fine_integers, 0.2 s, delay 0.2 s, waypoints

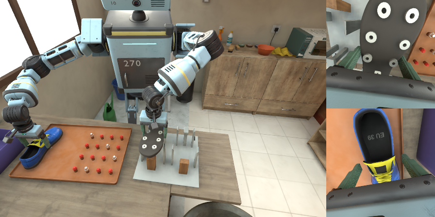R 435 -524 64, -2 -1 -100, -10 -99 1, 98. L 485 62 163, -1 1 -100, -20 -98 -1, 88. Base. Camera 1061 60 768, -78 6 -62, 6 100 1
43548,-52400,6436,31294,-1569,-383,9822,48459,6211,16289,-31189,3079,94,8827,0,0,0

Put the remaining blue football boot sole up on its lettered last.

43459,-52461,3499,31254,-1564,-328,9822,48314,6147,13318,-31227,3108,93,7845,-12,-1,0
